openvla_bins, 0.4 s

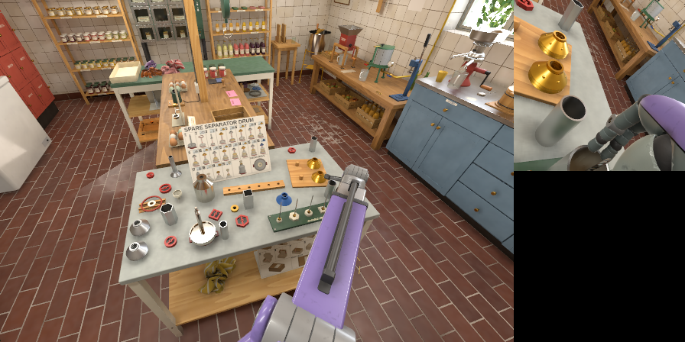R 366 91 975, 1 74 68, 42 -62 66, 33, tips 15 23 122, 24 72 123, 6 70 121, -9 31 78, -18 32 70. Base. Camera 834, 0 -74 -67

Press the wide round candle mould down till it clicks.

129 119 121 128 128 128 97 128 128 128 128 129 128 128 128 128 128 128 128 128 128 128 128 128 128
